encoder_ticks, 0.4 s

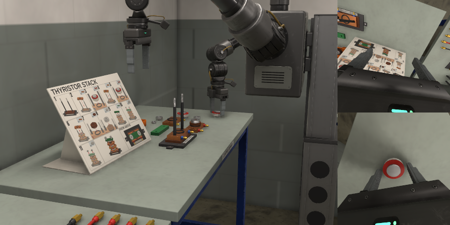R joints 96 72 -123 118 -65 -11 83, 361 -469 24, 0 0 -100, -77 64 0, 70. L joints 143 39 -130 118 -70 34 161, 449 311 328, 0 0 -100, 0 100 0, 110. Torso joints 749. Base. Camera -77 1574 487, 31 -92 -22, -95 -32 0
3143,2872,646,3395,1307,1924,2994,70,3680,2491,572,3391,1254,2431,3877,110,749,0,0,2048

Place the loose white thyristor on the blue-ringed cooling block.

3131,2873,644,3390,1322,1916,2986,70,3680,2491,572,3391,1254,2432,3877,110,749,0,0,2048
